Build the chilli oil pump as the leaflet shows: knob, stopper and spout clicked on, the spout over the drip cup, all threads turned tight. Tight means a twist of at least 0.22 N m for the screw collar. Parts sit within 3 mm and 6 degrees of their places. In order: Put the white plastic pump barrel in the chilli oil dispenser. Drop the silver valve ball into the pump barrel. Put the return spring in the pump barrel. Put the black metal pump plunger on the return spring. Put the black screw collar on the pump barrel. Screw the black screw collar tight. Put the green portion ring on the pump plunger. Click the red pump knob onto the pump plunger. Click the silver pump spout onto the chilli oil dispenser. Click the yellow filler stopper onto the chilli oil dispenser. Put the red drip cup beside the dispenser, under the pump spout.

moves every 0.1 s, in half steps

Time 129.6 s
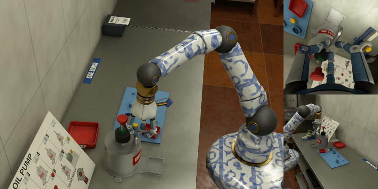C541 R509742476494600498484497401028t500478647i519511647m481511647e578676527

R504466509500504500500
R509458529499512503500
R514462553496520502500t500498500i502501500m498501500
R514480582493528503500t500496500i503502500m497502500
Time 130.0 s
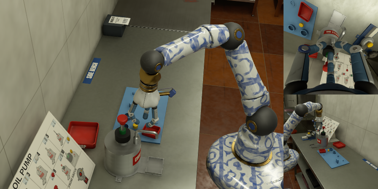C541 R511734484492600496474495404029t500477647i519511647m480511647e584673528

R510502597493534503500
R503526600493536503500
R495546593493536503500
R486562584493536503500
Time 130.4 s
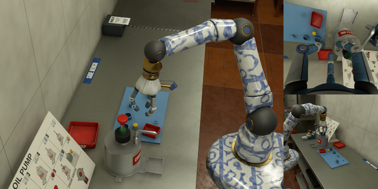C541 R511741504488599493450488415034t500474647i522513647m478512647e594673536

R483572577493536503500
R479580568493536503500
R478584561493536503500
R480588551494536505500
